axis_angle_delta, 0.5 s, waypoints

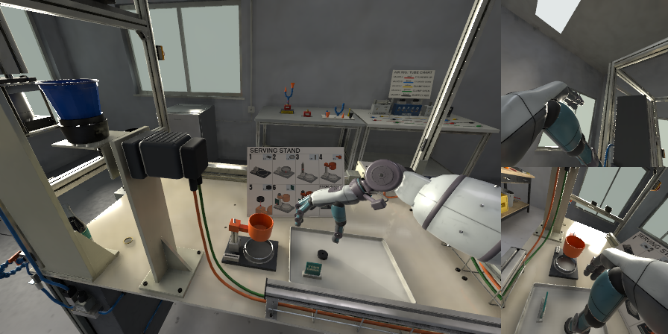R 754 -104 130, -8 13 -99, 39 92 9, 96, tips 21 -1 153, 30 116 155, 6 116 155. L 294 619 769, 93 27 -25, 0 -68 -73, 119, tips 21 14 152, 30 -130 154, 6 -130 154. Base. Head 10 27. Camera 230 16 600, 88 15 -45, 17 -98 0

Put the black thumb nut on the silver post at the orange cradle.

right position: 0.5 -3.6 -1.4; rotation: -0.32 -0.29 0.90 18.5; gripper: 9.6; thumb: 0.0 0.0 0.0; index: 0.0 0.0 0.0; middle: 0.0 0.0 0.0
left position: 0.0 0.0 0.0; thumb: 0.0 0.0 0.0; index: 0.0 0.0 0.0; middle: 0.0 0.0 0.0
base: 0.0 0.0 0.0
